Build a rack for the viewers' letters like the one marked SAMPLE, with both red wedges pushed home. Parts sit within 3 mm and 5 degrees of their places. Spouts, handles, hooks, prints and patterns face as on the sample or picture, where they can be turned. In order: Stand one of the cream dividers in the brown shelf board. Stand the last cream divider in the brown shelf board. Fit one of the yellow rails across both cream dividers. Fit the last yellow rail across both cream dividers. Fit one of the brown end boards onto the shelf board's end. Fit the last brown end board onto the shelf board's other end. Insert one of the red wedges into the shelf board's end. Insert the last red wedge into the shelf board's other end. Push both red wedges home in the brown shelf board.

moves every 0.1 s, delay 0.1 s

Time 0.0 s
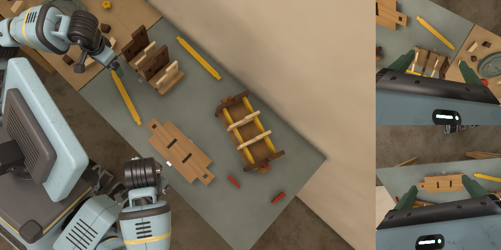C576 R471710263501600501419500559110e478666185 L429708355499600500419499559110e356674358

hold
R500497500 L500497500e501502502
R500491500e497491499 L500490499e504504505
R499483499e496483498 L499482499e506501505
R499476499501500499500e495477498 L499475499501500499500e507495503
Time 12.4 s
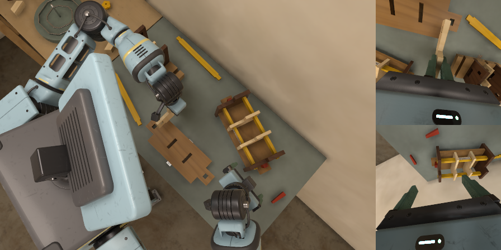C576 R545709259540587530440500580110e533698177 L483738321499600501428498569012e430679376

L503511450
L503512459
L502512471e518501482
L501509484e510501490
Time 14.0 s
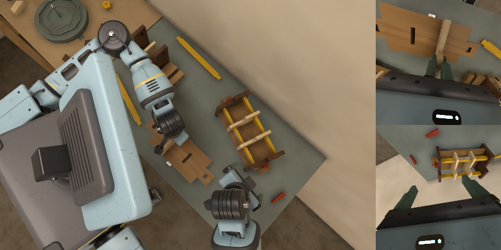C576 R545709259540587530440500580110e534698177 L485750302500600501428499569012e443683365

hold
hold
L500500500500500500520
hold
hold
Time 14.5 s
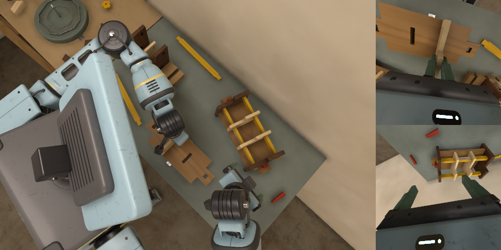C576 R545709259540587530440500580110e534698177 L485750302500600501428499569021e443683365

hold
L500494500
L500485500
L500474502501500499500
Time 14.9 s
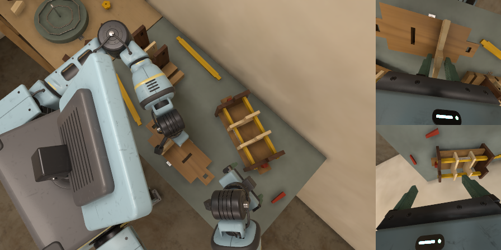C576 R545709259540587530440500580110e534698177 L485747302500600501428499569032e443682365

L498464506
L494462517502500498500
L488468532504500496500e472478520
L484478543505501495503e464483526
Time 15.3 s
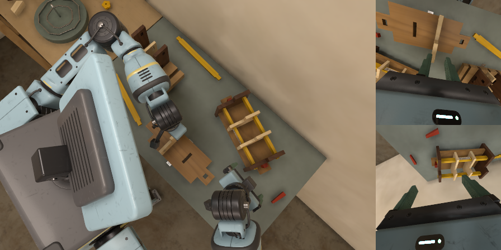C576 R546709259540587530440500580110e534698177 L484734307503600503428500569032e439676367

L483484549506501495500
L482489550506500495500
L482491550506500494500
L482493550506500495500
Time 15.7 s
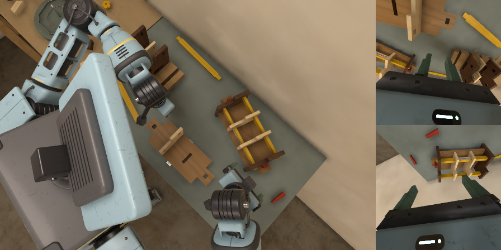C576 R545709259540587530440500580110e533698177 L476727328511599511428500569035e422671379

L482495550506500495500e453502520
L482497551506500495500e450503518
L482499551506500494500
L482502550506500494500
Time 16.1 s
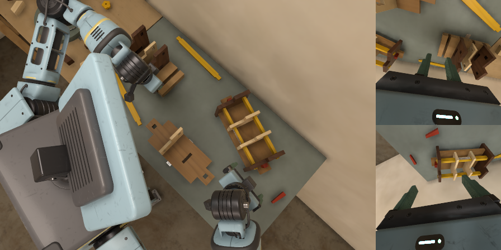C576 R545709259540587530440500580110e533698177 L467725353520596521428500570035e396674390

L483504550506500495500
L483507550506500495500
L483510549506500495500
L483516548506500494500e454518499
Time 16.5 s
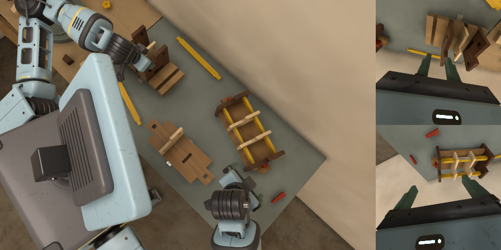C576 R545709259540587530440500580110e533698177 L460727372527592528428500570035e380679392

L484522545506500494500e459517496
L486528538506500494500
L490535530506500495500
L493534521505500496500
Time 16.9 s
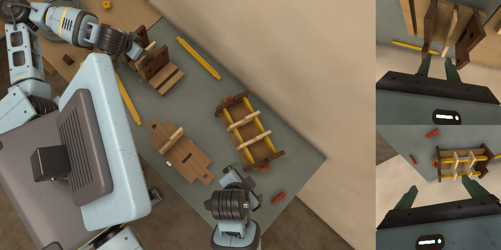C576 R545709259540587530440500580110e533698177 L453738390534587535428500570035e362687391

L496527512504499496500
L498517505
L500508501
hold
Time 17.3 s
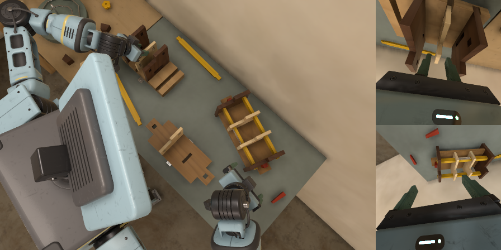C576 R545709259540587530440500580110e533698177 L452748394537584540428499569035e357693390

hold
hold
L503506504
L506514508
L507519509500500501500
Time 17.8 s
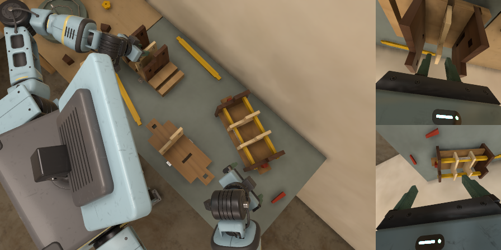C576 R545709259540587530440500580110e533698177 L452749395537584540428499569035e358693390

L508519509500499501500
L507516508
L505512506
L502506503
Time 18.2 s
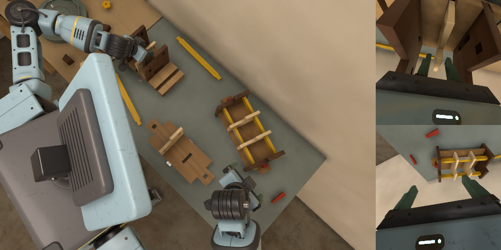C576 R545709259540587530440500580110e533698177 L456757399536584540427499569035e362695391

L501502500
hold
L500500500500500500465
hold
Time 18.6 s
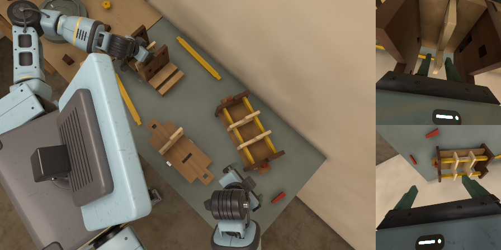C576 R545709259540587530440500580110e533698177 L456759399536584540427499569034e363695391

hold
hold
L500498500
L500490500
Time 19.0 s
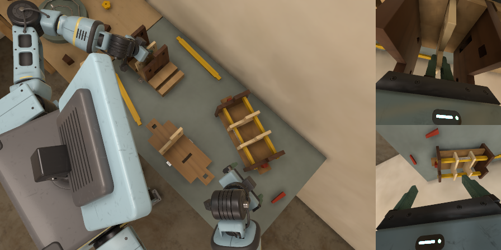C576 R545709259540587530440500580110e533698177 L456759399536584540427499569012e363695391

L500479500
L500468500e496488499
L500459499e496485499
L501452497
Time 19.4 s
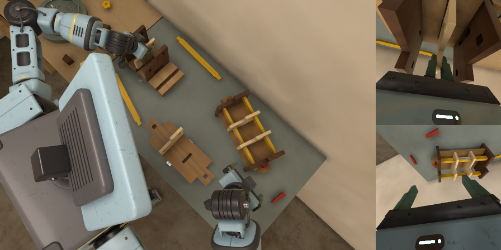C576 R545709259540587530440500580110e534698177 L456748399536584540427499569012e361691391

L502449495499500501500
L504448491
L506449487
L507451482499500501500
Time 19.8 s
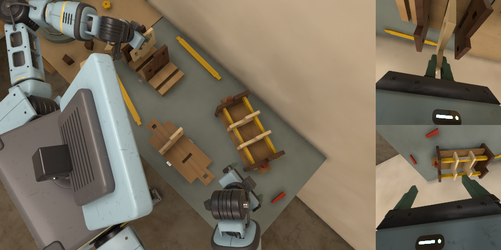C576 R545709259540587530440500580110e534699177 L457729397536585539427499569012e362686391

L509453477e518477500
L511459471e522475499
L513461466e528473497
L515468462499500501500e533475496
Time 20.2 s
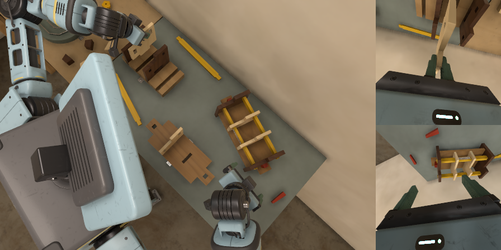C576 R545709259540587530440500580110e533698177 L461709387535585538428499569012e370677391

L517471460e535473493
L518477456e537474491
L518482453e538474488
L518488452499500500500e539476485
